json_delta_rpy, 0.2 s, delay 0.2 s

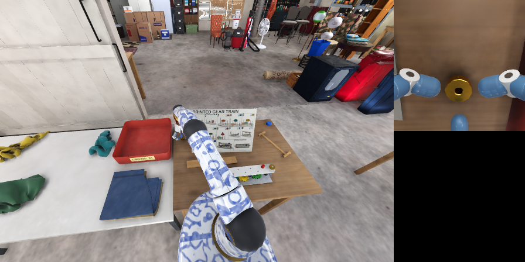R 663 179 24, 0 0 -100, 50 87 0, 42, tips 0 -29 133, 25 14 133, -25 14 133. Base. Camera 19 142 779, 68 -8 -73, -11 -99 0

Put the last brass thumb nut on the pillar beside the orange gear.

{"arm": {"position": {"x": -0.5, "y": 0.5, "z": -6.0}}}
